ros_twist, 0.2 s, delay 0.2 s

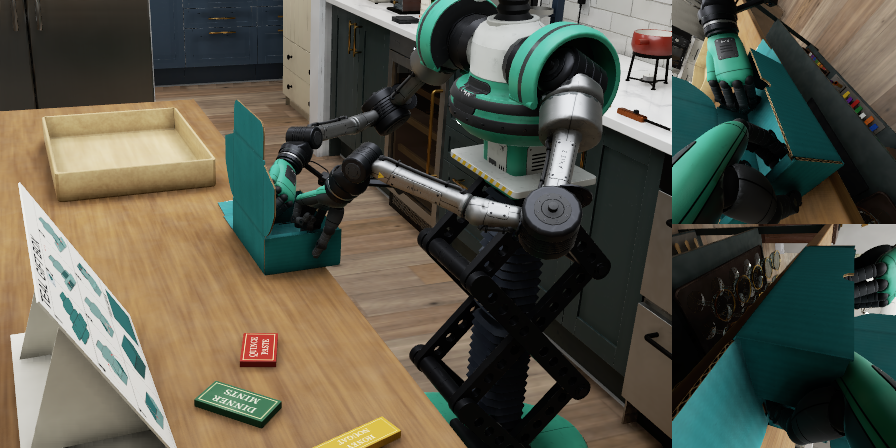R 522 -114 871, 77 0 -64, -1 100 -1, 0, tips 16 40 124, 22 52 126, 5 51 124, -12 50 120, -27 50 109. L 461 92 892, 32 6 -95, -7 100 4, 25, tips 15 -30 125, 23 -72 126, 6 -68 126, -10 -40 64, -21 -39 59. Base. Camera 930 1478 1552, -32 -87 -39, -94 34 2

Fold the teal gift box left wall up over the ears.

right_twist: {linear: {x: 0.000, y: 0.000, z: 0.000}, angular: {x: 0.00, y: 0.00, z: 0.00}}
right_gripper: {position: 0.000}
right_thumb: {thumb_x: 0.000, thumb_y: 0.000, thumb_z: 0.000}
right_index: {index_x: 0.000, index_y: 0.000, index_z: 0.000}
right_middle: {middle_x: 0.000, middle_y: 0.000, middle_z: 0.000}
right_ring: {ring_x: 0.000, ring_y: 0.000, ring_z: 0.000}
right_little: {little_x: 0.000, little_y: 0.000, little_z: 0.000}
left_twist: {linear: {x: 0.003, y: 0.003, z: 0.001}, angular: {x: -0.03, y: 0.16, z: 0.02}}
left_gripper: {position: 0.007}
left_thumb: {thumb_x: 0.006, thumb_y: -0.053, thumb_z: -0.024}
left_index: {index_x: 0.000, index_y: 0.044, index_z: -0.011}
left_middle: {middle_x: 0.001, middle_y: 0.046, middle_z: -0.014}
left_ring: {ring_x: 0.000, ring_y: -0.001, ring_z: -0.005}
left_little: {little_x: -0.001, little_y: 0.000, little_z: -0.006}
cmd_vel: {linear: {x: 0.000, y: 0.000}, angular: {z: 0.00}}
